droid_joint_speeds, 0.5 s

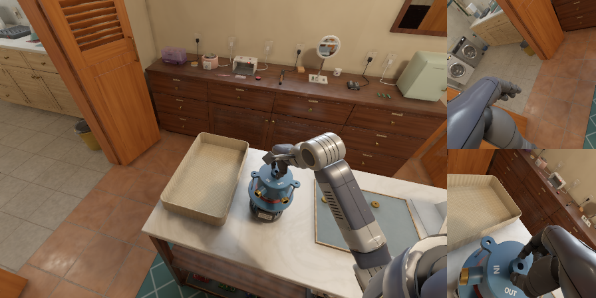R joints 62 35 -61 112 27 -88 17, 471 -255 231, 1 2 -100, 100 -5 1, 11, tips 15 30 124, 15 67 125, 7 45 63, -10 42 56, -22 41 51. L joints 95 86 -59 113 76 -90 33, 378 441 406, 0 0 -100, -94 -35 -1, 96, tips 15 12 123, 21 -106 124, 4 -106 125, -13 -107 122, -28 -104 102. Torso joints 735. Base. Head -12 45. Camera 97 1 744, 70 -15 -70, -21 -98 1

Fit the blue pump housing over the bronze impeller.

[0.01, -0.03, -0.02, -0.02, -0.02, 0.03, -0.01, 1.00, 0.000, 0.000, 0.000, 0.000, 0.000, 0.000, 0.000, 0.000, 0.000, 0.000, 0.000, 0.000, 0.000, 0.000, 0.000, 0.00, 0.00, 0.00, 0.00, 0.00, 0.00, 0.00, 0.00, 0.000, 0.000, 0.000, 0.000, 0.000, 0.000, 0.000, 0.000, 0.000, 0.000, 0.000, 0.000, 0.000, 0.000, 0.000, 0.000, 0.000, 0.000, 0.000, 0.00, 0.00]
